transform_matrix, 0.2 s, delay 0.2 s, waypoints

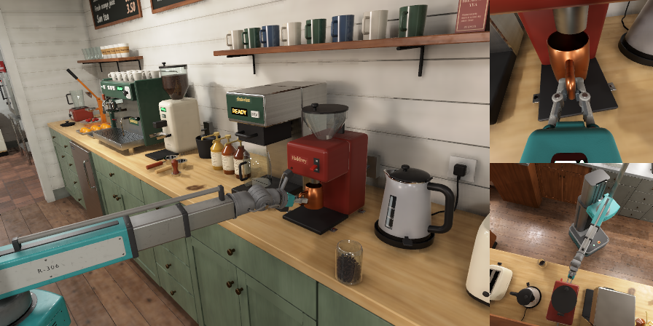R 541 -781 96, 57 -75 -34, -79 -61 1, 10. Camera -547 -693 627, 94 9 -33, 7 -99 -7
matrix: 0.214 -0.794 0.569 0.541 -0.260 -0.607 -0.751 -0.781 0.942 0.013 -0.336 0.096; gripper: 0.010

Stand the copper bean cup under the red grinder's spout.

matrix: 0.214 -0.798 0.563 0.541 -0.260 -0.602 -0.754 -0.782 0.941 0.015 -0.337 0.089; gripper: 0.000
